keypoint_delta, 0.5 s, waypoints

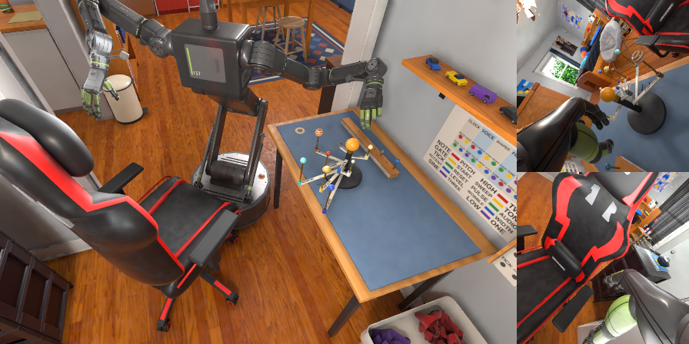R -576 615 900, 0 100 0, -30 0 -95, 96, tips 15 -12 123, 21 106 124, 4 106 125, -13 107 122, -28 104 102. L 434 701 892, 19 91 -36, 50 22 84, 24, tips 15 -27 124, 23 -66 125, 6 -67 125, -10 -40 66, -21 -39 59. Base. Camera 1604, 0 74 67, 100 1 0

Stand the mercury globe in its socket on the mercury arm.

R500500500501500500501500500t500500500 L581575518501501501501501501t500500500i500500500m500500500r500500500l500500500 B500500500
